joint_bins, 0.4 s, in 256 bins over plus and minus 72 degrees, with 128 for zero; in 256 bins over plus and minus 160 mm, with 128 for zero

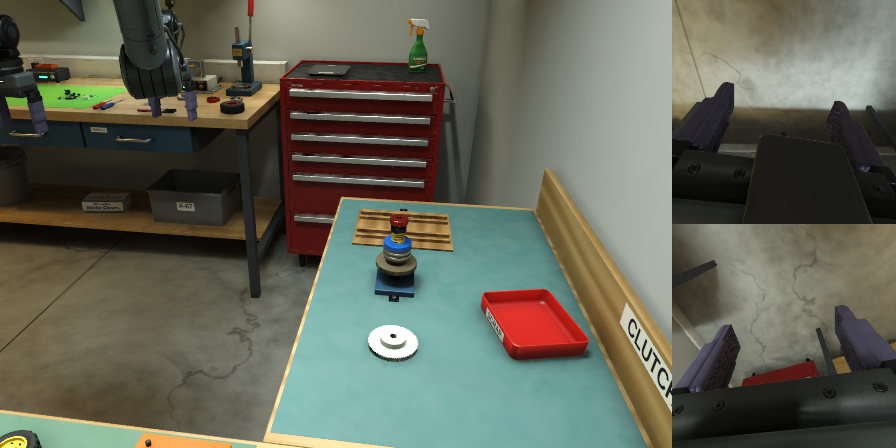R joints 16 -8 -32 83 8 -101 25, 463 7 189, 0 0 -100, 0 100 0, 94. L joints -28 -3 8 128 3 -100 -11, 268 287 185, 0 0 -100, 0 -100 0, 94. Torso joints 772. Base. Camera -609 -759 522, 85 27 -46, 30 -95 0

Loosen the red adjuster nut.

130 136 124 132 128 132 130 255 128 128 128 128 128 128 128 255 128 128 128 128
